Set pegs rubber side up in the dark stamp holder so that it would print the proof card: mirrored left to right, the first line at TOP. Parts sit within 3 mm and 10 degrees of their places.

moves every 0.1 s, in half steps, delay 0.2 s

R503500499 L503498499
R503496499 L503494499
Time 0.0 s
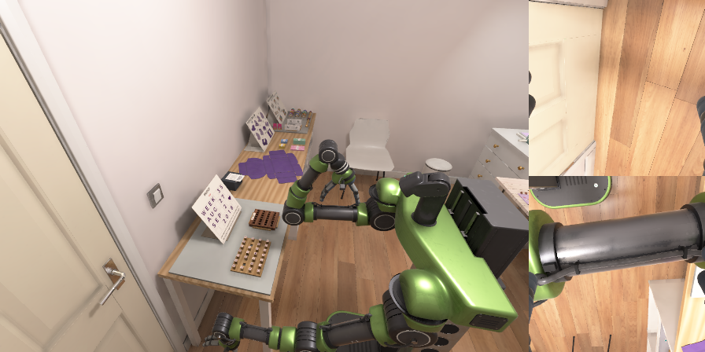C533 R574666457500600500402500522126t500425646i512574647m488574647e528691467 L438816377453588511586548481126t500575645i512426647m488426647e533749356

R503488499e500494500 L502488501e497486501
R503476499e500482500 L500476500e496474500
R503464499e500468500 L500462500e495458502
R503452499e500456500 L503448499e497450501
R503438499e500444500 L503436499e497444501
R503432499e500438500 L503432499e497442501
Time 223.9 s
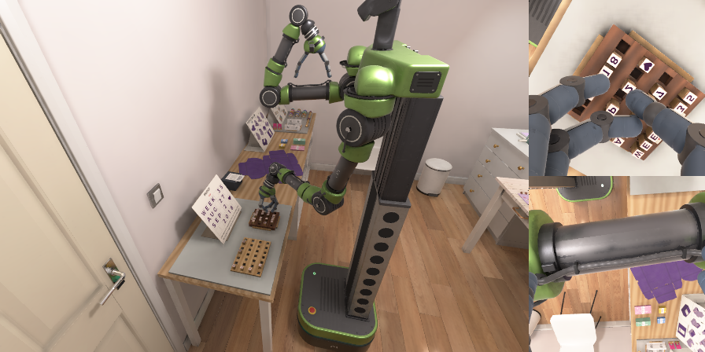C533 R552557547500600500402500522126t500425646i512574647m488574647e506582556 L497718512509597478404502472000t500516645i512486646m488512628e558661455

L481458535469498495500
L489478521480498496500
hold
hold
hold
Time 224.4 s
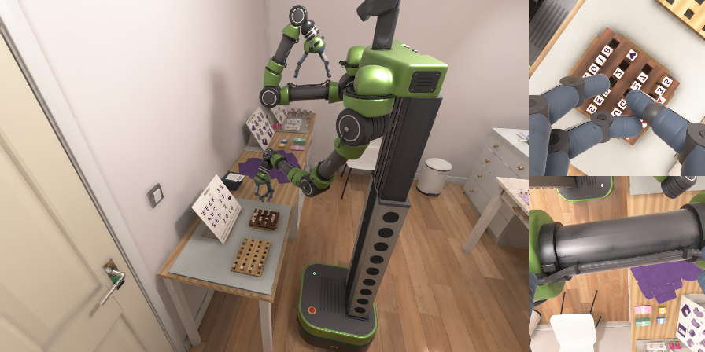C533 R552557547500600500402500522126t500425646i512574647m488574647e506582556 L494711518512592462405500470000t500516645i512486646m488512628e549653470

hold
hold
Lt500504500i500495500m500474517
Lt500513500i500487500m500470516
Lt500520500i500479500m500460513
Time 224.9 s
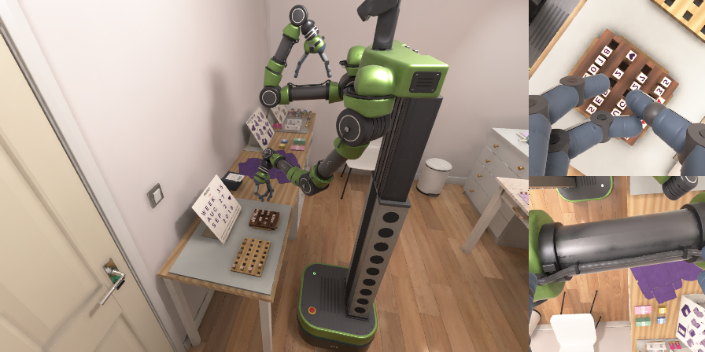C533 R552557547500600500402500522126t500425646i512574647m488574647e506582556 L494711517512591461405500470003t500517645i512485646m488507632e549653471

Lt500525500i500475500m500463506
Lt500526500i500473500m500466503
Lt500527500i500472500m500467501
Lt500524500i500477500m500470499
Lt500523499i500481500m500479500
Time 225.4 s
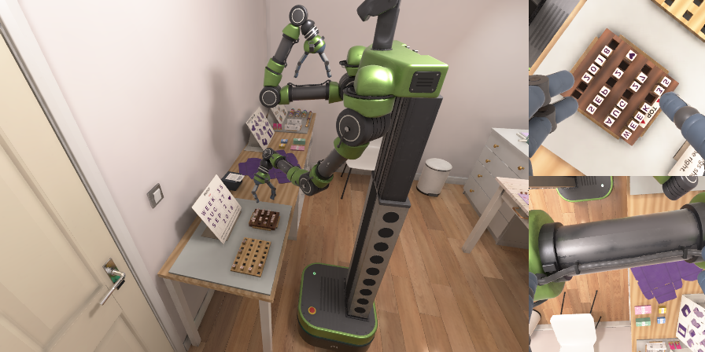C533 R552557547500600500402500522126t500425646i512574647m488574647e506582556 L494711518512591461405500470084t500552646i512449647m488451648e549653471

Lm500488500
Li500490499m500492499
hold
hold
Li500499500m500499500
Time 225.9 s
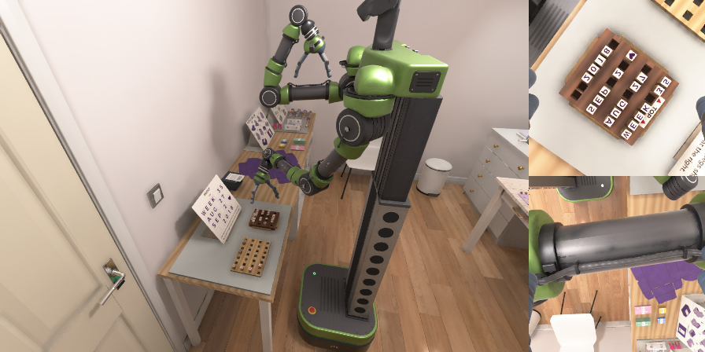C533 R552557547500600500402500522126t500425646i512574647m488574647e506582556 L494711518512591461405500470126t500575645i512427646m488427647e549653471

hold
hold
hold
hold
hold
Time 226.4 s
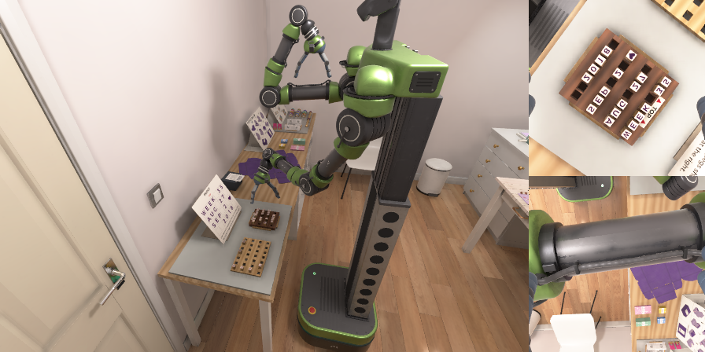C533 R552557547500600500402500522126t500425646i512574647m488574647e506582556 L494711518512591461405500470126t500575645i512426646m488426646e549653471

hold
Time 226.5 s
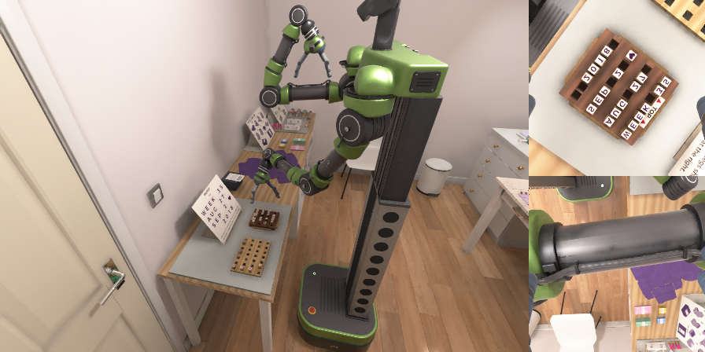C533 R552557547500600500402500522126t500425646i512574647m488574647e506582556 L494711518512591461405500470126t500575645i512426646m488426646e549653471

hold
hold
hold
hold
hold
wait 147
done
